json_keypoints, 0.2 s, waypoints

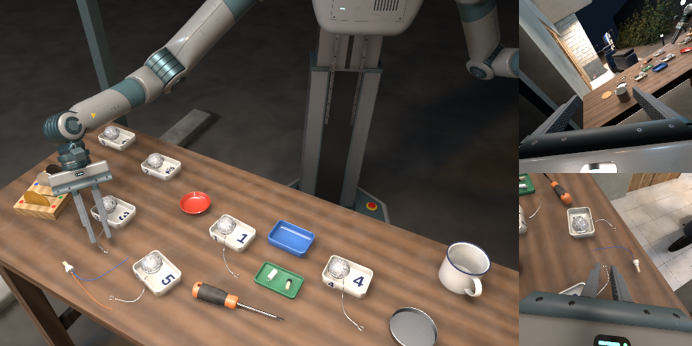R 616 -628 40, 51 29 -81, 50 -87 0, 24. L 414 417 285, 80 -57 -19, -59 -73 -34, 128. Base. Camera 1244 -219 817, -75 -4 -67, -6 100 0
{"right": {"points": [554.6, -662.7, 137.2, 604.6, -609.2, 39.7, 626.4, -647.1, 39.9]}, "left": {"points": [318.1, 485.0, 307.7, 370.5, 363.3, 259.7, 458.3, 471.0, 310.4]}, "base": [0.0, 0.0, 0.000]}

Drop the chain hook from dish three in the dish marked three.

{"right": {"points": [557.7, -666.1, 129.0, 610.6, -617.7, 31.4, 626.4, -645.2, 31.5]}, "left": {"points": [318.1, 485.0, 307.5, 370.6, 363.2, 259.7, 458.4, 471.0, 310.4]}}
